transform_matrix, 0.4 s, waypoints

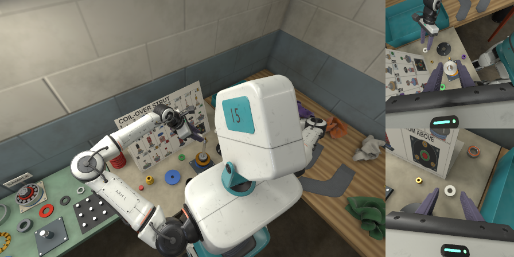R 508 -321 838, 52 24 -82, 43 -90 0, 62. L 382 -59 1098, -10 -57 -82, -99 17 1, 39. Base. Camera -60 246 1856, 52 -31 -80, -50 -87 2
right matrix: 0.742 0.426 0.519 0.508 0.350 -0.905 0.241 -0.321 0.572 0.003 -0.820 0.838; gripper: 0.062
left matrix: -0.133 -0.986 -0.100 0.382 -0.806 0.166 -0.568 -0.059 0.576 0.006 -0.817 1.098; gripper: 0.039
base: 0.000 0.000 0.000

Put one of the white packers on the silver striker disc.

right matrix: 0.742 0.426 0.518 0.532 0.350 -0.905 0.242 -0.312 0.572 0.003 -0.820 0.809; gripper: 0.058
left matrix: -0.138 -0.986 -0.096 0.375 -0.806 0.168 -0.567 -0.094 0.575 -0.001 -0.818 1.090; gripper: 0.029
